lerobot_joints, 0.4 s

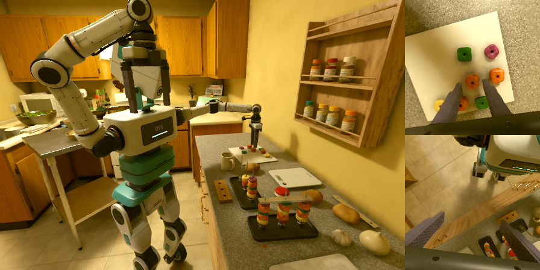R joints 169 24 -128 75 -26 115 -139, 323 -185 1383, 0 0 -100, 0 100 0, 128. L joints 110 77 -113 64 -84 89 -155, 424 627 975, 0 0 -100, -62 79 0, 47. Torso joints 391. Base. Camera 779 -590 1487, -51 79 -33, 84 54 -2
{"right_j1.pos": 169.0, "right_j2.pos": 23.6, "right_j3.pos": -128.0, "right_j4.pos": 74.6, "right_j5.pos": -25.7, "right_j6.pos": 115.1, "right_j7.pos": -139.3, "right_grip.pos": 100, "left_j1.pos": 109.9, "left_j2.pos": 76.6, "left_j3.pos": -113.1, "left_j4.pos": 64.4, "left_j5.pos": -84.4, "left_j6.pos": 88.5, "left_j7.pos": -155.2, "left_grip.pos": 37, "t1.pos": 391.4, "forward.pos": 0.0, "left.pos": 0.0, "turn_left.pos": 0.0}

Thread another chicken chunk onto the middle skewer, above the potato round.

{"right_j1.pos": 169.0, "right_j2.pos": 23.6, "right_j3.pos": -128.0, "right_j4.pos": 74.7, "right_j5.pos": -25.6, "right_j6.pos": 115.1, "right_j7.pos": -139.3, "right_grip.pos": 100, "left_j1.pos": 105.1, "left_j2.pos": 76.4, "left_j3.pos": -113.9, "left_j4.pos": 64.0, "left_j5.pos": -82.9, "left_j6.pos": 83.4, "left_j7.pos": -155.6, "left_grip.pos": 35, "t1.pos": 391.4, "forward.pos": 0.0, "left.pos": 0.0, "turn_left.pos": 0.0}
